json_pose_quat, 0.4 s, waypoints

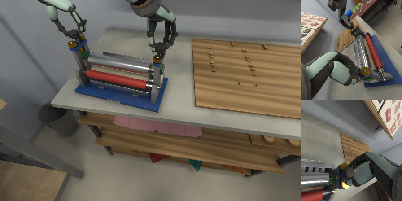R 592 -25 195, -1 2 -100, 57 -82 -2, 27, tips 10 18 104, 18 58 105, 3 58 105. L 667 244 196, 3 2 -100, -17 99 2, 27, tips 12 -21 104, 18 -60 105, 4 -61 105. Base. Head 0 34. Camera 234 0 401, 62 0 -78, 0 -100 0
{"right": {"position": [0.592, -0.025, 0.195], "rotation": [0.011, -0.955, -0.296, -0.001], "gripper": 0.027, "thumb": [0.010, 0.018, 0.104], "index": [0.018, 0.058, 0.105], "middle": [0.003, 0.058, 0.105]}, "left": {"position": [0.667, 0.244, 0.196], "rotation": [0.016, -0.084, 0.996, 0.009], "gripper": 0.027, "thumb": [0.012, -0.021, 0.104], "index": [0.018, -0.060, 0.105], "middle": [0.004, -0.061, 0.105]}, "base": [0.000, 0.000, 0.000], "head": [0.000, 0.601]}

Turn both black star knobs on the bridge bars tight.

{"right": {"position": [0.593, -0.024, 0.196], "rotation": [0.013, -0.955, -0.298, 0.002], "gripper": 0.012, "thumb": [0.014, 0.026, 0.104], "index": [0.017, 0.054, 0.105], "middle": [0.003, 0.056, 0.104]}, "left": {"position": [0.667, 0.245, 0.196], "rotation": [0.015, -0.085, 0.996, 0.011], "gripper": 0.012, "thumb": [0.013, -0.025, 0.104], "index": [0.018, -0.054, 0.104], "middle": [0.004, -0.058, 0.104]}}
